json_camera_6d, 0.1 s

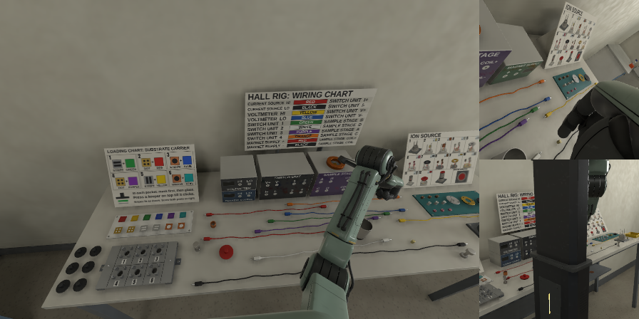R 486 146 711, 8 84 54, 89 -30 33, 47, tips 20 9 149, 20 99 150, 8 52 90, -14 48 80. Base. Head 86 42. Camera 841, 0 -74 -67
{"arm": {"position": [0.486, 0.146, 0.711], "rotation": [-0.442, -0.456, 0.773, 0.893, -0.304, 0.332], "gripper": 0.047, "thumb": [0.020, 0.009, 0.149], "index": [0.020, 0.099, 0.150], "middle": [0.008, 0.052, 0.090], "ring": [-0.014, 0.048, 0.080]}, "base": [0.000, 0.000, 0.000], "head": [1.499, 0.732]}

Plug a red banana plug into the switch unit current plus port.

{"arm": {"position": [0.476, 0.154, 0.742], "rotation": [-0.555, -0.361, 0.749, 0.819, -0.393, 0.418], "gripper": 0.033, "thumb": [0.020, 0.020, 0.149], "index": [0.020, 0.088, 0.150], "middle": [0.008, 0.053, 0.091], "ring": [-0.014, 0.048, 0.080]}, "base": [0.000, 0.000, 0.000], "head": [1.499, 0.732]}
